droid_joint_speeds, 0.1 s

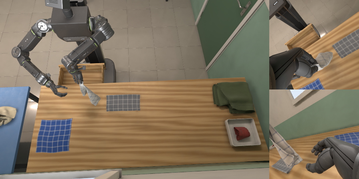R joints 45 55 -61 107 84 -18 51, 532 -85 963, -4 90 -43, 100 5 2, 33, tips 12 16 104, 18 62 105, 3 62 105, -11 62 102, -23 64 92. L joints 131 18 -123 84 127 -78 -120, 550 87 1137, 65 9 -75, 75 11 66, 0, tips 13 -40 101, 18 -46 105, 3 -46 104, -11 -43 103, -23 -44 92. Torso joints 723. Base. Camera 1063 432 2217, -38 2 -92, 5 100 0

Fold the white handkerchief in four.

[-0.20, -0.32, 0.31, -0.40, 0.93, -0.26, -1.02, 0.61, 0.000, 0.000, 0.000, 0.000, 0.000, 0.000, 0.000, -0.009, 0.000, 0.000, 0.000, 0.000, 0.000, 0.000, 0.000, -0.01, 0.08, 0.05, 0.05, -0.03, 0.00, -0.39, 1.00, 0.000, 0.000, 0.000, 0.000, 0.000, 0.000, 0.000, 0.000, 0.000, 0.000, 0.000, 0.000, 0.000, 0.000, 0.000, 0.000, 0.000, 0.000, 0.00]
